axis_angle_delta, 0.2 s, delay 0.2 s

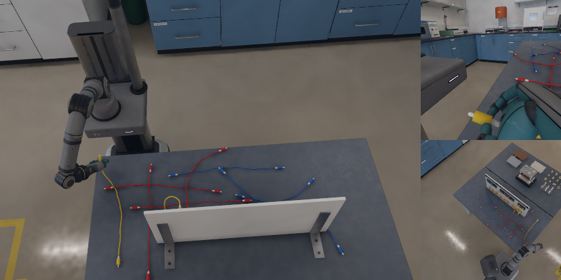R 336 -4 54, -73 -1 -68, -1 100 0, 3, tips 14 26 90, 16 46 92, 6 37 53. Base. Camera 1246 485 1574, -54 1 -84, 7 100 -3

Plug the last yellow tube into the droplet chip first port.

position: 0.9 -2.9 2.0; rotation: -0.44 -0.24 -0.87 7.8; gripper: 0.0; thumb: 0.2 1.5 -0.8; index: 0.3 -1.5 -1.0; middle: 0.0 0.0 0.0
base: 0.0 0.0 0.0
